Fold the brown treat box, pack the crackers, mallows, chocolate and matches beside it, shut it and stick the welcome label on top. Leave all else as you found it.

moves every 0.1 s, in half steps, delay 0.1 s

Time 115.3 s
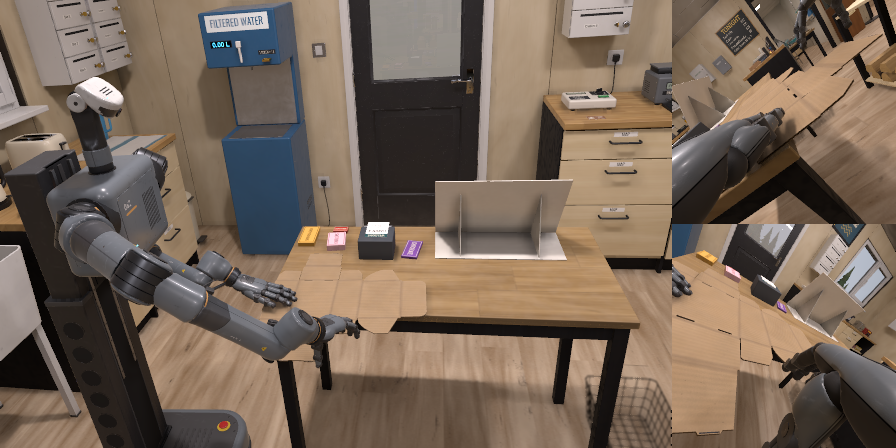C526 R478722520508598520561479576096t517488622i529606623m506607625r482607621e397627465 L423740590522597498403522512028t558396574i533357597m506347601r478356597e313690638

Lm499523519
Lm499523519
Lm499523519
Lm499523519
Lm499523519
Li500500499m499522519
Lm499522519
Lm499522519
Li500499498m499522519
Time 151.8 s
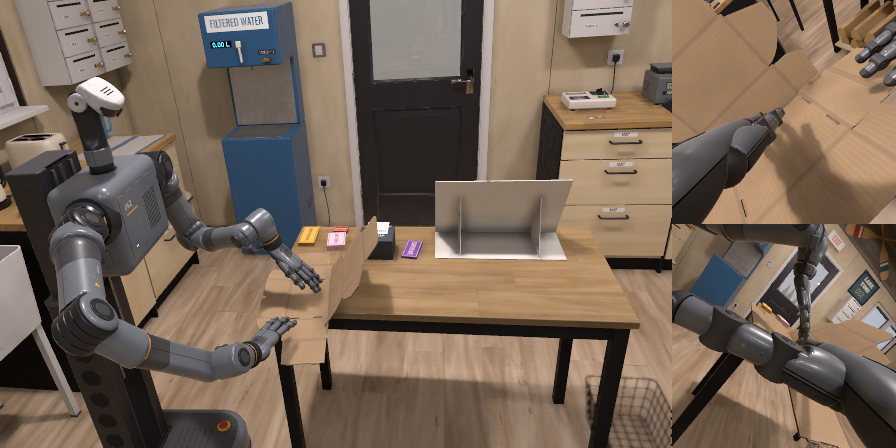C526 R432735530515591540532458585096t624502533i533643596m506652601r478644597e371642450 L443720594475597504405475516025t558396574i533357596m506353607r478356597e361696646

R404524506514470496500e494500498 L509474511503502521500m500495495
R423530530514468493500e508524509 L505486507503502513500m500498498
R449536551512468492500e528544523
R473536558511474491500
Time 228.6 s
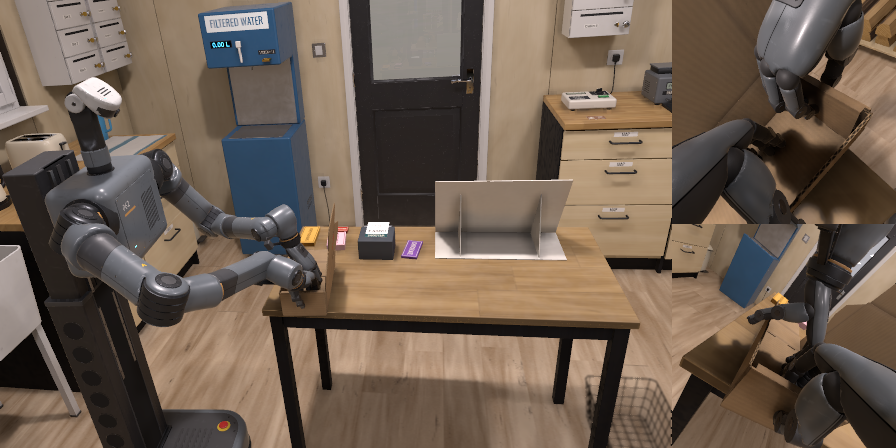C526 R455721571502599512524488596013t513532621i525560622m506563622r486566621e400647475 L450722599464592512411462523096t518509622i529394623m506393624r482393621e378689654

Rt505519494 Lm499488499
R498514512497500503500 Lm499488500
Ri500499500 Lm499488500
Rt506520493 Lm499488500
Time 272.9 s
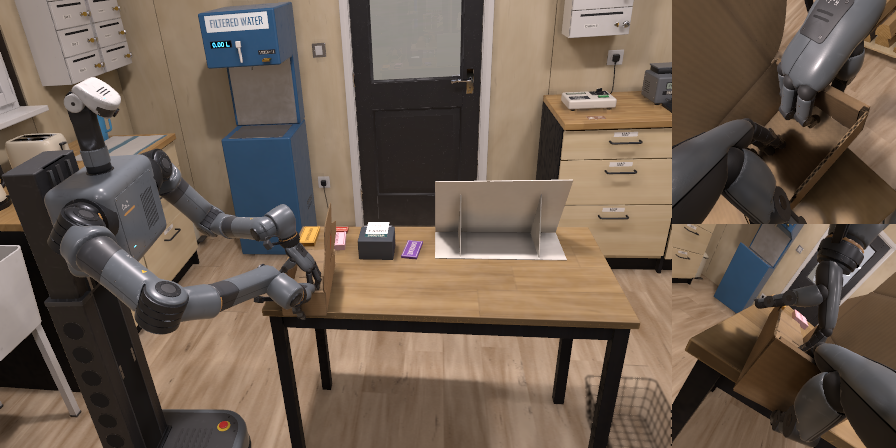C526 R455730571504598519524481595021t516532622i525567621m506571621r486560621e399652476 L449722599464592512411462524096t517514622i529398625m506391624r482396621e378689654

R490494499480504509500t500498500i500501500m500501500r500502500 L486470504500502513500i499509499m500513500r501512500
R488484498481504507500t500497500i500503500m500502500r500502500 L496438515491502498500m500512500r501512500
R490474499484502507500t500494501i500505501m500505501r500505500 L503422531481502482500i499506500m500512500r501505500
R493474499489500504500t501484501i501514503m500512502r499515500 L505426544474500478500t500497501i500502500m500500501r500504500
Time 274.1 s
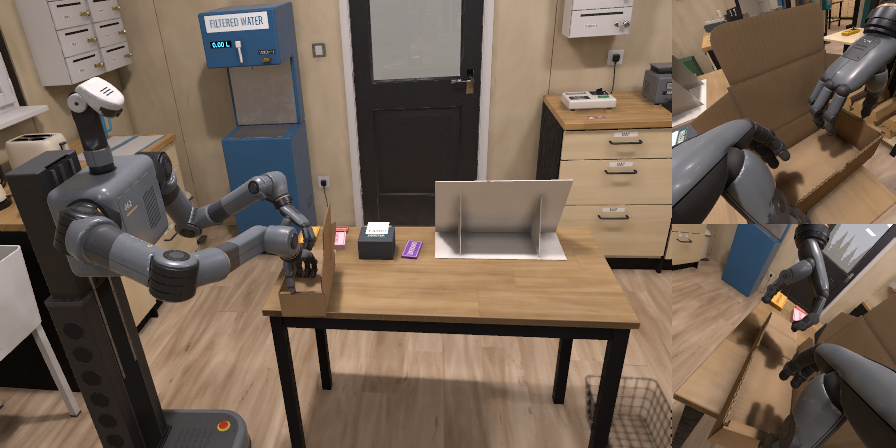C526 R453708579497600499530502595071t517504623i528590625m506591624r484590621e407637481 L449701620479590461405490528062t517496624i527418624m506417625r484417621e355692661

R496614517 L503506537476494498500t499500500i500500501m500501500
R507504501500500500500t504513502i500503500m500503500r500504500 L507504501500500500500t500501500
R512488505504500501500t508523505i500504500 Lt500495500i500502500m500501500 B500500500
Rt505512502 Lt501489499i500505499m500502499
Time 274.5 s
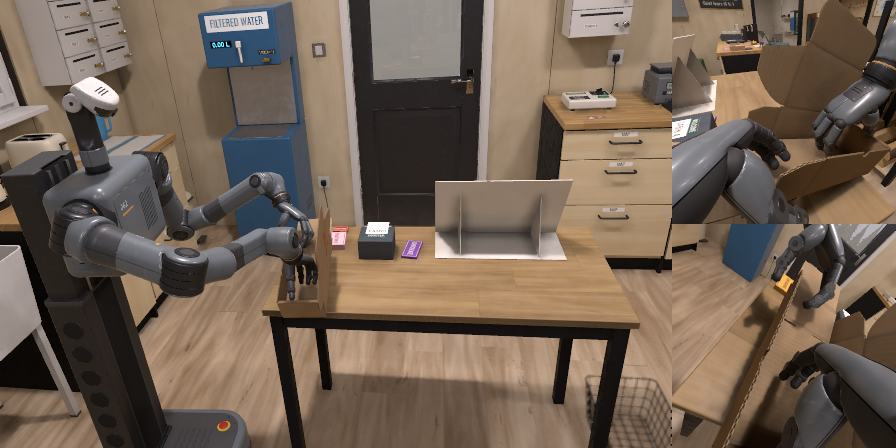C526 R453712584496599490532510594083t513491622i528590625m506591624r483591621e410639489 L448700625483584448404496526058t517493624i527418625m506418625r484417621e351692659

Rt501501500 Lt501486499i499507499m500503499
Rt499497500 Lt500487499
R497500497 Lt499503500i500498500m500500501r500503500
Lt499509501i501493501m500497501r500500501
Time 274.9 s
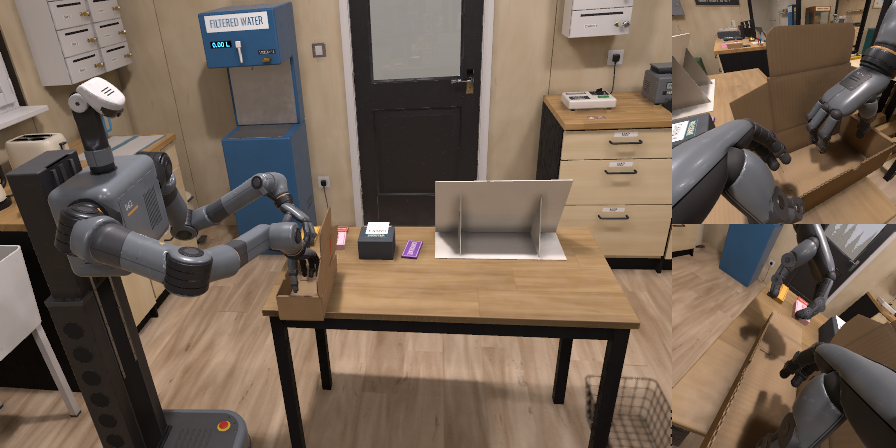C526 R455712586497600493533507594075t518502624i528594625m506593624r483594621e410640488 L449701625482584449404495526043t518482623i526424624m506420624r484417621e352692659

Lr500499500
Li500496500
Ri500499500m500499500 Lt500502500
R494506492503502500500r500496500 L497504519494500501500
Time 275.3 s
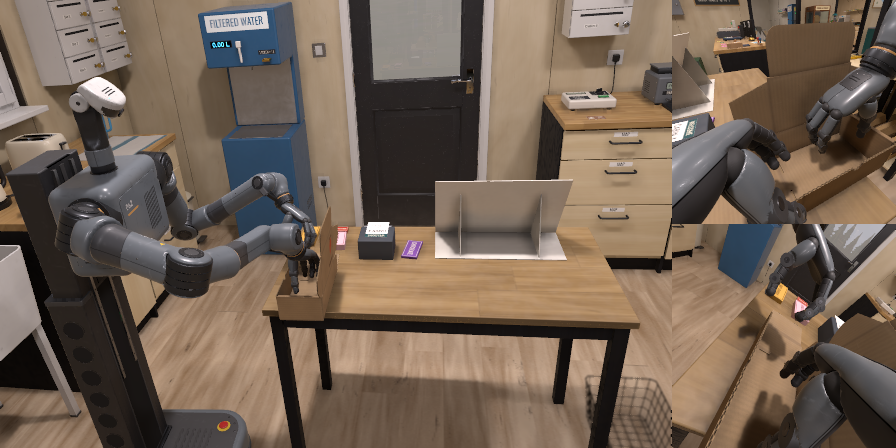C526 R456712585497600494533506594078t517499624i528594625m506593624r483594621e410640488 L450701625482584450404495526054t517488624i527418625m506418625r484417621e352692659

R490516481505506497500t500505500i500497500m500498500 L500516552483500502500
R488528477507508495500t500502500i500497500m500497500r500498500 L501536571476502501500
R490538478505506497500t500502500i500498500m500499500r500499500 L499556567477502499500
R493544486504504498500t500506500i500495500m500497500 L498566546486500498500
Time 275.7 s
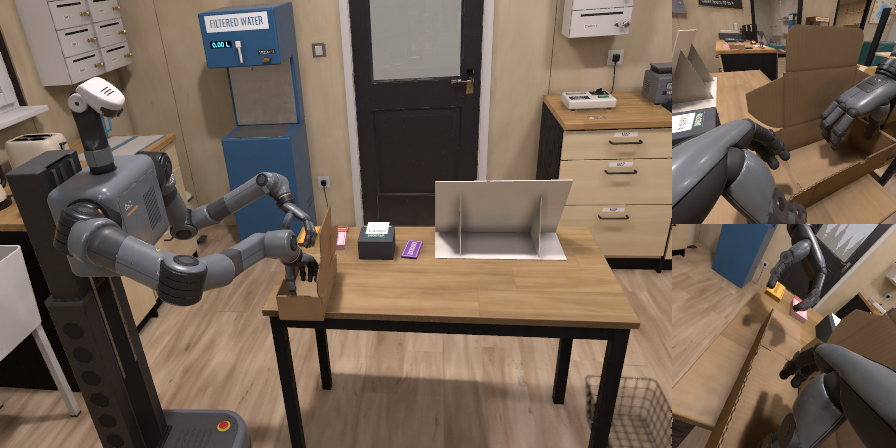C526 R454715582499600498536502593073t517502624i528591625m506592624r483591621e407643483 L449704634481578441404498528054t517489624i527418625m506418625r484417621e350692660

R497548495t500502500i500498500m500499500e495520503 L499564520494500501500
R501542498t500506500i500496500m500498500e499514510 L500544503
R501528498t500498500i500502500m500501500e499512507 L501518498
R500516500e497510503
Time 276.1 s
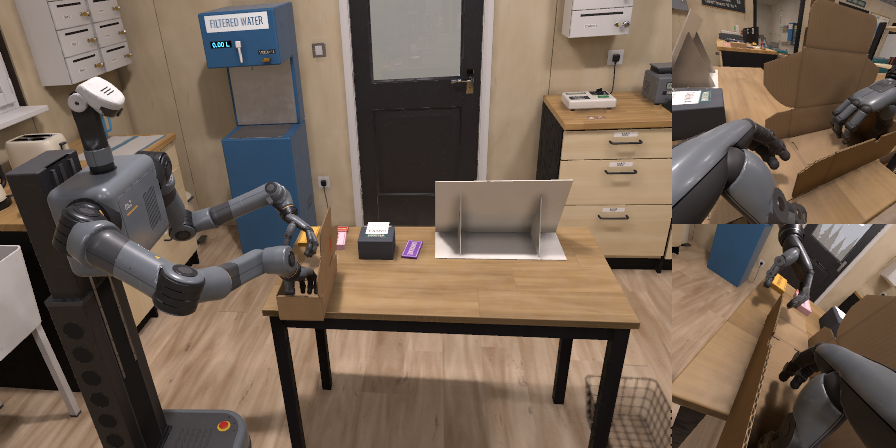C526 R453725581500600500538500593067t517505624i527588625m506590624r484590621e405647483 L449716640481574436404500528054t517489624i527418625m506418625r484417621e349692659

Rm500501500
hold
hold
hold
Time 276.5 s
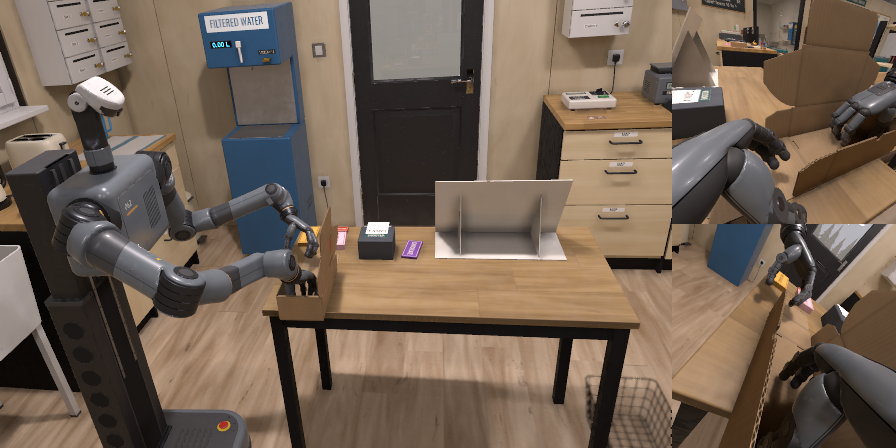C526 R453727581500600500538500593070t517504624i527590625m506590624r484590621e405649483 L449717640481574436404500528054t517489624i527418625m506418625r484417621e349692659

hold
R497498497
R496498499
hold
R497500500
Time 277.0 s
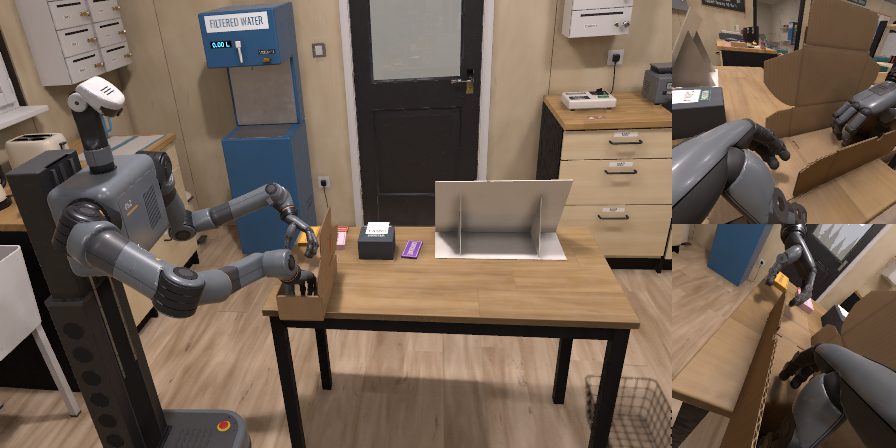C526 R452726580500600500538500593070t517504624i527590625m506590624r484590621e405649483 L449717640481574436404500528054t517489624i527418625m506418625r484417621e349692659

hold
hold
R502504501
R506516502499500502500
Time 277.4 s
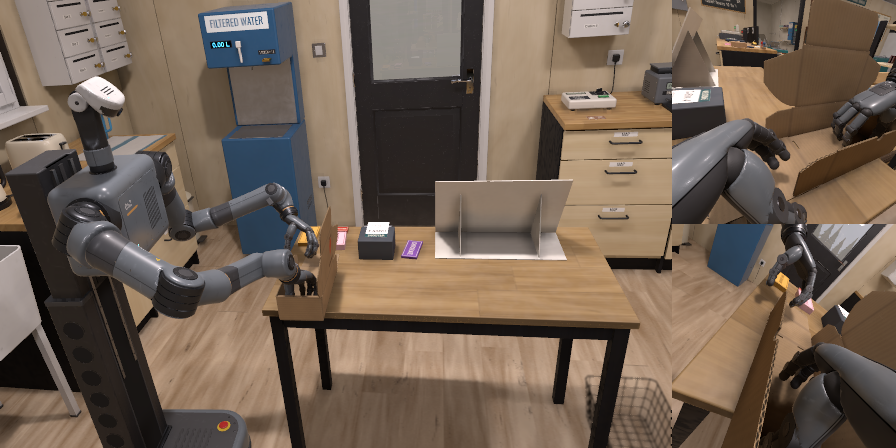C526 R452726581500600500538500593070t517504624i527590625m506590624r484590621e404649483 L449717640481574436404500528054t517489624i527418625m506418625r484417621e349692659

R507526504497500503500
R506524502
R503526497m500501501
R501526496496500502500m500502501
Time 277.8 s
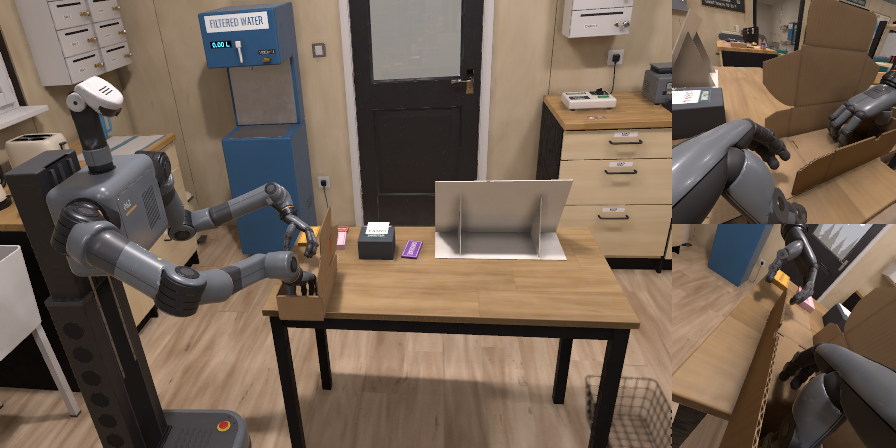C526 R453728582500600500538500593070t517502624i527588625m506589624r484590621e405649485 L449716640481575436404500528054t517489624i527418625m506418625r484417621e349692659

Rt500502500
Ri500503500m500503501 L504504501
L503502503
Rt499503500m500504501
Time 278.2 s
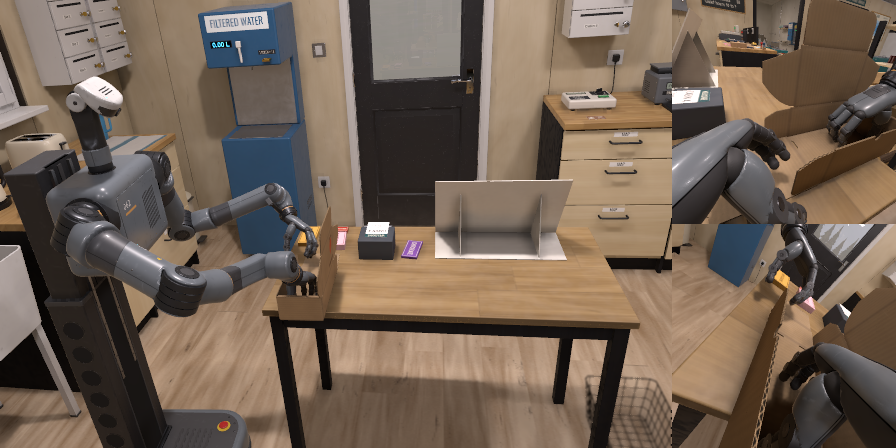C526 R453728582500600500537500593070t517502623i527588624m506588624r484590621e405650485 L449717640481575436404500528054t517489624i527418625m506418625r484417621e349692659

Ri500504500
L507504495500498500500
Rm500505502 L514508480500496500500
Rt499503501 L520512467499494502500
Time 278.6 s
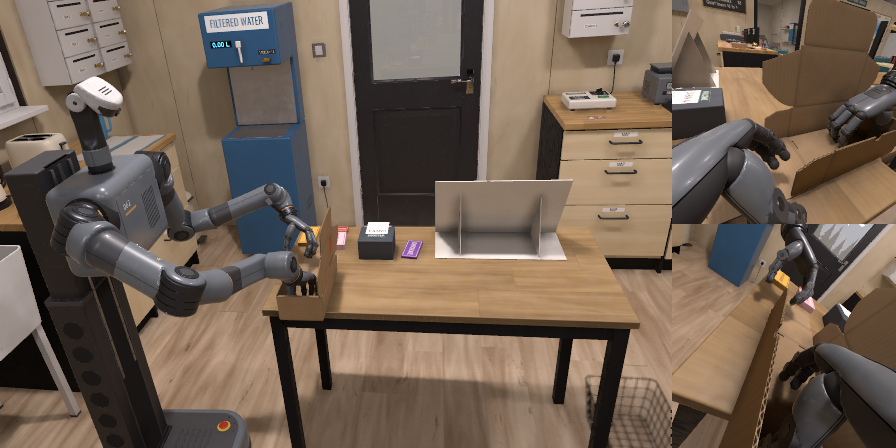C526 R453728582500600500537500593070t517502623i527589625m506589624r484590621e405650485 L449717639482575436404500527054t517489624i527418625m506418625r484417621e349693658

Rt499504501i500504501 L523510460499490502500
L529508459500490500500
Ri500499500m500506502 L544504469
Rt499503500i500501500m500503501 L556504476
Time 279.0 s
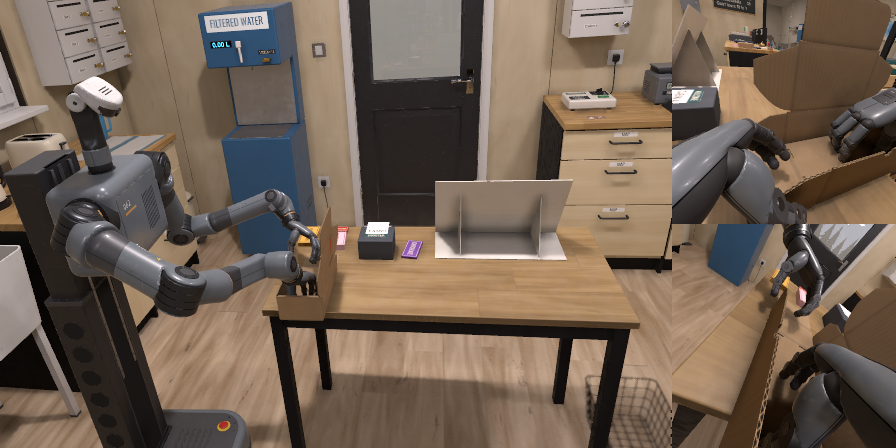C526 R453728582500600500537500593072t517502624i528592625m506588624r484590621e405650485 L454718630486574435402500521054t517489624i527418625m506418625r484417621e350694654

R501526496t500506500i500498500m500500501 L554504472
Rt500510500i500496500m500499500 L544504463
Rt500511500i500495500m500499500 L530502455
Ri500496500 L516502453t501497500e508508475
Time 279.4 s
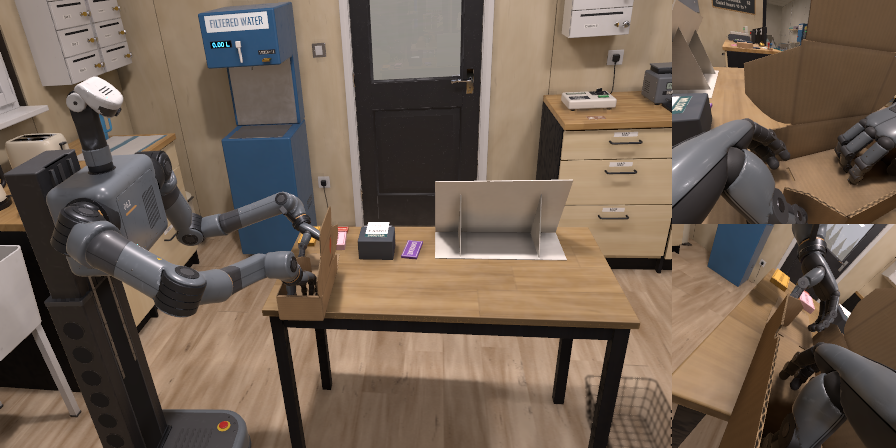C526 R453728582500600500537500593071t517502624i528591625m506588624r484590621e405650485 L464718624486574435402500521057t516491624i527418625m506418625r484417621e359694653

Rt500509500 L503502456
Rt500506500i500497500m500501500 L498502475
Rt500503500 L504502527500498500500m500499500
Rt500501500m500502501 L511502574500496500500t502498500
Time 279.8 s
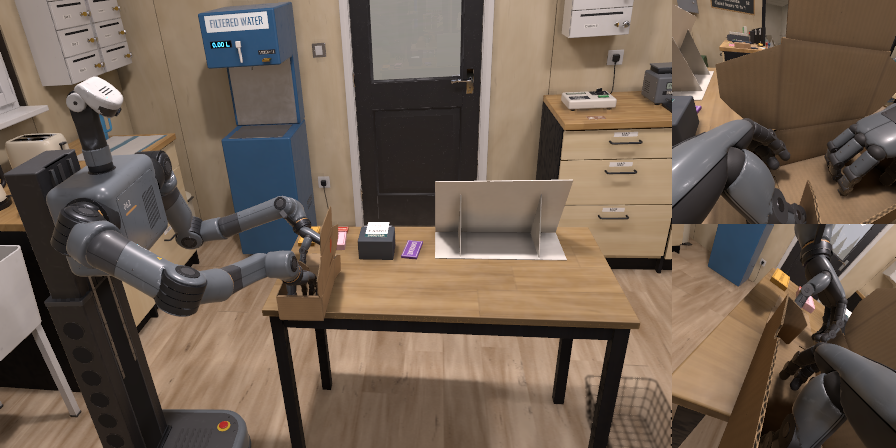C526 R453728582500600499537501593067t517506623i528591625m506587624r484590621e405650486 L464718618486574435402500521054t516488624i527418625m506418625r484417621e360696649

L516500602500496500500
Rt500500501i500497500 L527500596499496502500t500501500
L559500560
Rt500500501 L574502515
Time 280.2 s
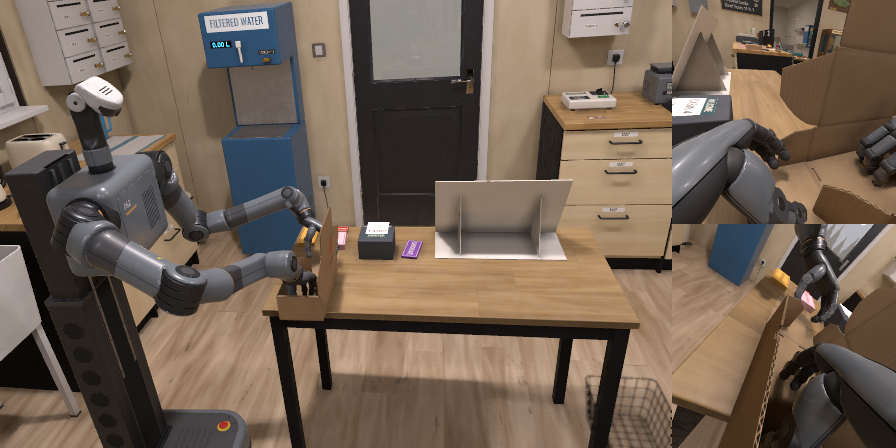C526 R453728582500600499537501593067t517505624i528591624m506587624r484590621e405650486 L469718637488574434402500518054t517488624i527418625m506417625r484417621e363693656

Rt500499500i500499501m500503501 L545502468
L504502446
L469502466501498498500
Ri500499500 L452502492500496500500
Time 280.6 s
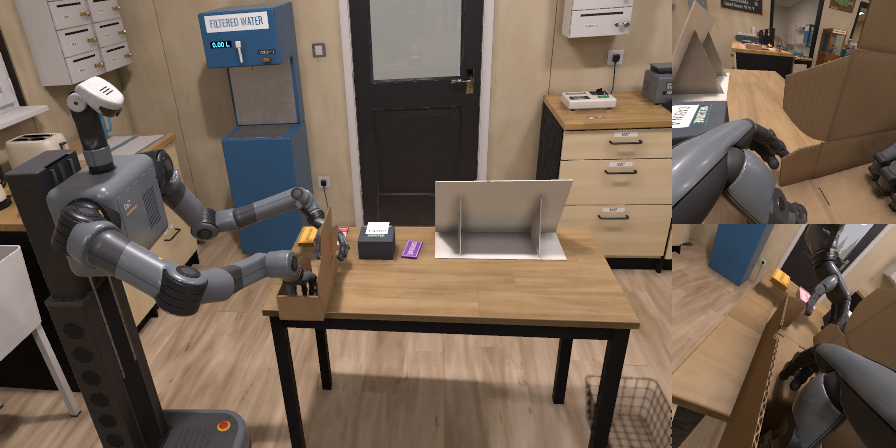C526 R453728582500600499537501593067t517506624i528591625m506587624r484590621e406649486 L475718631488574434402500518055t517489624i527417625m506417625r484417621e371691654

L451504490500490500500
L456504474500484500500i500502500
L468506455499482502500i500503500e444520461
L482506443499486502500i500503500e461518457
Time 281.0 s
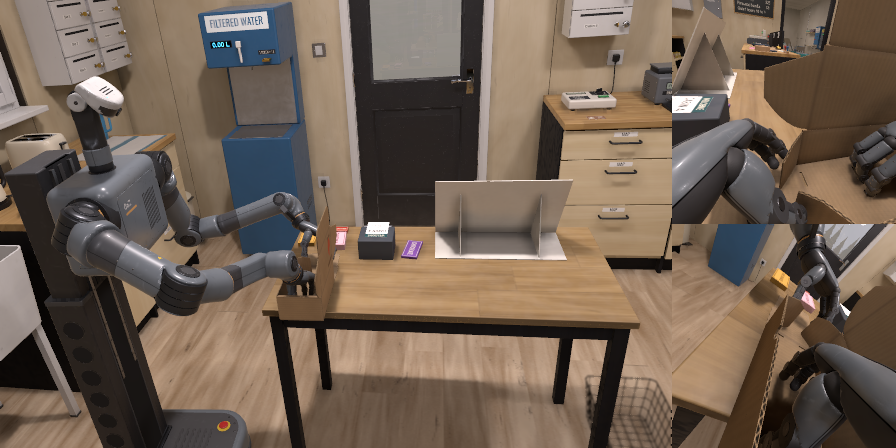C526 R453728582500600499537501593067t517505624i528590625m506587624r484590621e405649486 L465718627495574433400501508055t517489624i527416624m506417625r484417621e357695652

L492504438
L492502441
L480502452500500500500
L473504467e467500499
